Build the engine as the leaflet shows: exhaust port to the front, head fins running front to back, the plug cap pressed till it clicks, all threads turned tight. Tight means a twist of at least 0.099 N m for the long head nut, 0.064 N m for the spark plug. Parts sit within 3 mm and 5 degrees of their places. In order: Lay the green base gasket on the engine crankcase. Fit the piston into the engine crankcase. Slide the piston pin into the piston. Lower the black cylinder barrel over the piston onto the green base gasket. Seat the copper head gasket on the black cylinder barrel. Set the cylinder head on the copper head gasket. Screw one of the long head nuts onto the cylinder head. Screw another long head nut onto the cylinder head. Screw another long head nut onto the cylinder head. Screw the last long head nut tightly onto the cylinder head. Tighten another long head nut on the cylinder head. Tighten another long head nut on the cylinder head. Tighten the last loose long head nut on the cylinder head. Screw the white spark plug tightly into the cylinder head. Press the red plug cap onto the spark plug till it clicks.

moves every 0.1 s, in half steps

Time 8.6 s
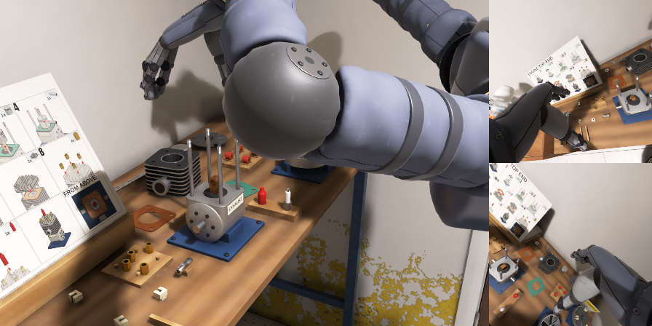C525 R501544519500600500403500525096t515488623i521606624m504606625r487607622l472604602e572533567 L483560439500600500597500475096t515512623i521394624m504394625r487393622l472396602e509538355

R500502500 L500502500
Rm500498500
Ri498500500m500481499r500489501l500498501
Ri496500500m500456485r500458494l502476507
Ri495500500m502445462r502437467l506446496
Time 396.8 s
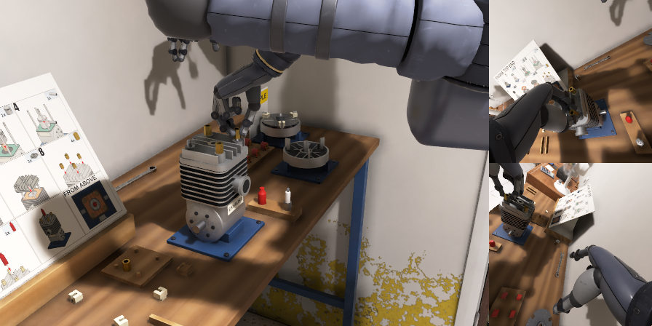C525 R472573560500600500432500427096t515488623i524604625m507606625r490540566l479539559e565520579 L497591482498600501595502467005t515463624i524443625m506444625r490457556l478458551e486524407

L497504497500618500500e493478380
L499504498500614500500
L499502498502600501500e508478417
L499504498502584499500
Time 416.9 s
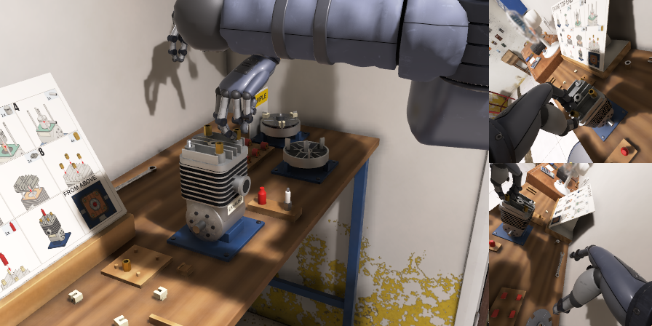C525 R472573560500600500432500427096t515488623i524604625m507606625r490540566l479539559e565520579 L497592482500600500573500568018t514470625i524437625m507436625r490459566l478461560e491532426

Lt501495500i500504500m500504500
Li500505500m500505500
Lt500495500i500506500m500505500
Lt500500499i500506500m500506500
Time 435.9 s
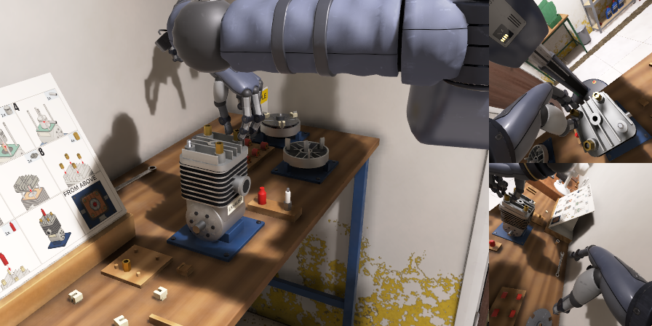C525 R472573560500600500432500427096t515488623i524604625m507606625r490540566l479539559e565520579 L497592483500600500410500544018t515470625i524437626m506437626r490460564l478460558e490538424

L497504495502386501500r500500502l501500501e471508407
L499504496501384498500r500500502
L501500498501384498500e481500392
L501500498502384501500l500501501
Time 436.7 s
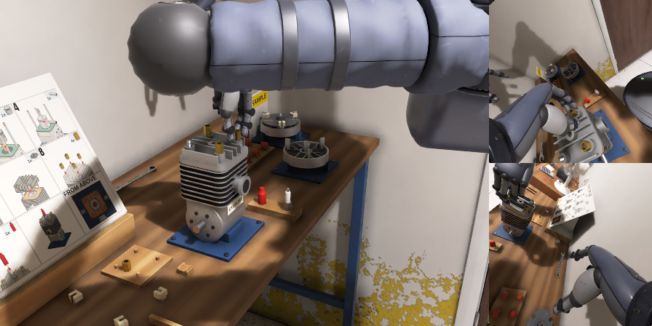C525 R472573560500600500432500427096t515488623i524604625m507606625r490540566l479539559e565521579 L496592482500600499458499409018t515470625i524437626m506437626r490460566l478461560e485533385

L502498501502426501500
L504504499501432498500
L502502501500436500500e503476497
L502504501500434500500e498528491
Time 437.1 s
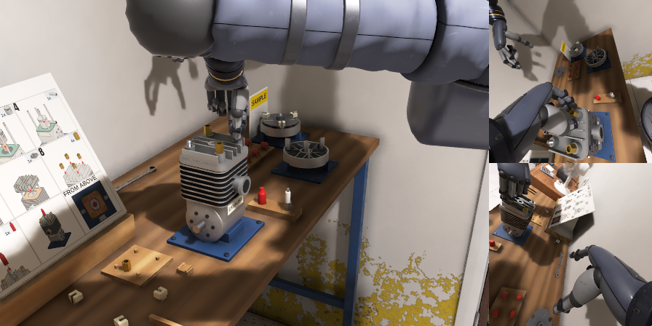C525 R472573560500600500432500427096t515488623i524604625m507606625r490540566l479539559e565520579 L497592482500600499506499400018t515470625i524437626m506437626r490460566l478461560e486523382

L500504500500424500500e496564499
L498502499500412500500
L499500502500402500500
L501498504499392502500
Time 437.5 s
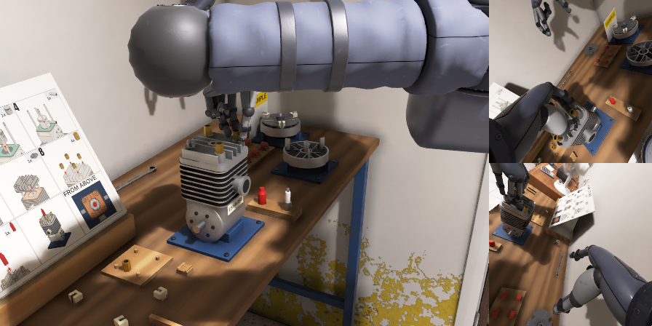C525 R472573560500600500432500427096t515488623i524604625m507606625r490540566l479539559e565521579 L497592482501600500567499426018t515470625i524437626m506437626r490460566l478461560e484534386

L501502502499386502500
L501502502499384502500e507516614
L499504502498384499500e514486618
Re502496501 L502502501498384499500e523440616
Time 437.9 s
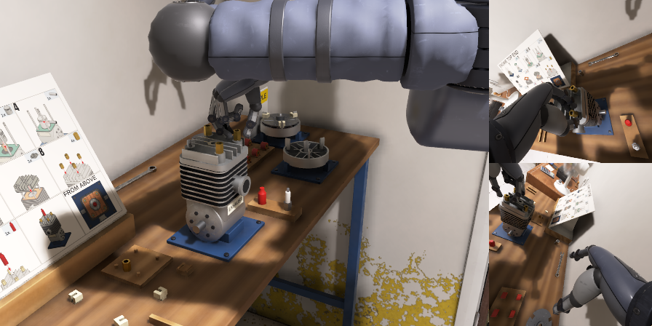C525 R472573560500600500432500427096t515488623i524604625m507606625r490540566l479539559e565520579 L497592483501600501600499502018t515470625i524437626m506437626r490460566l478461560e485536408

L500500500498384501500e528450605
L500500500496384501500e529494586
Re498494499 L502502501496410499500e520508555
L500502500498456499500
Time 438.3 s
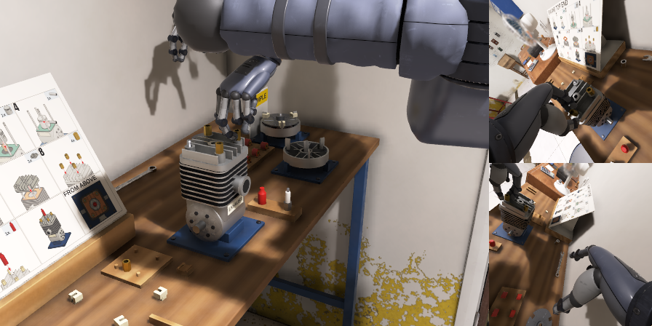C525 R472574560500600500432500427096t515488623i524604625m507606625r490540566l479539559e565520579 L497592483500600500574500567018t515470625i524437626m506437626r490460566l478461560e490532425

hold
hold
hold
hold
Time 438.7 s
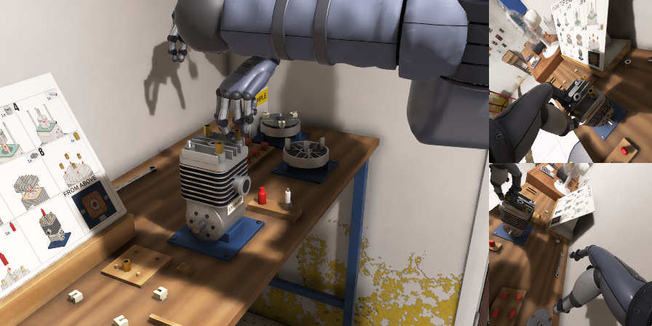C525 R472573560500600500432500427096t515488623i524604625m507606625r490540566l479539559e565520579 L497592483500600500573500568018t515470625i524437626m506437626r490460566l478461560e491532426

Lt500497500i500504500m500503500
Lt500494500i500507500m500506500
Li499507500
Lt500494500i499508500m500506500
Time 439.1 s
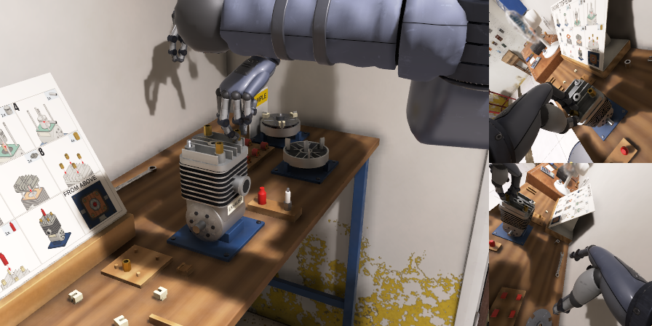C525 R472573560500600500432500427096t515488623i524604625m507606625r490540566l479539559e565520579 L497592483500600500573500568009t515466625i524443626m506442626r490460566l478461560e491532426

Lt500499499i500503499m500501499
Lt500494498i499505498m500503498
Lt501489496i498506497m500505497r500500497l501499498
Lt501486495i498508497m499506497
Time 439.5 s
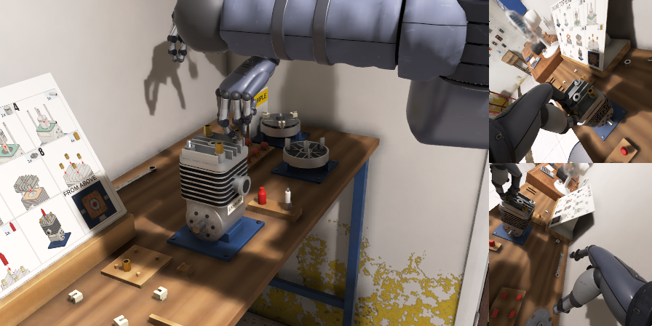C525 R472574560500600500432500427096t515488623i524604625m507606625r490540566l479539559e565520579 L497592483500600500573500568007t515465624i524444626m507443625r490460564l479461558e491532426

L500502500500502500500r500500497l501499497
L501502498500538500500t501487496r500500497
L501502496500584500500l500500498e480484449
L501502496502608501500r500500497l500500498
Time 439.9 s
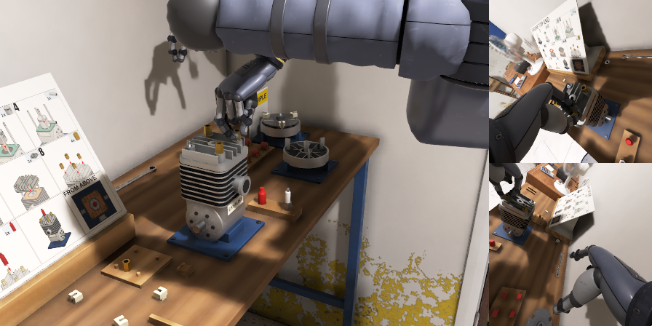C525 R472574560500600500432500427096t515488623i524604625m507606625r490540566l479539559e565520579 L497592483500600500594500534005t516464624i524444626m505443625r490460561l479460556e489531422

L501502496502614501500
L499502496500616500500t500488496r500499497l500499498
L499502496500616500500e487472395
L499502496500616500500r500499498l500499498
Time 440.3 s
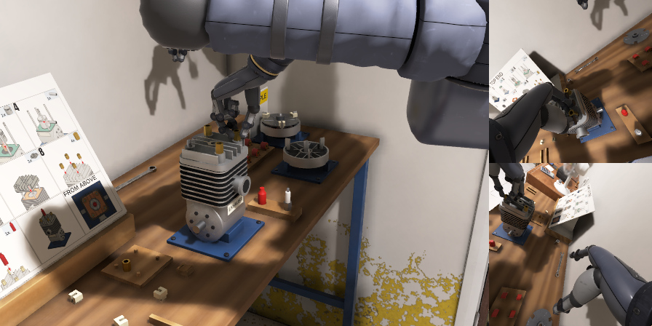C525 R472573560500600500432500427096t515488623i524604625m507606625r490540566l479539559e565520579 L497592482500600499587500451005t516464624i524444626m505443625r490459558l478459553e485526402

L499502496500614500500e499480394
L497502495502602499500
L497502497502588499500i498508497r500499499l500499498
L499502498501578498500e507468465
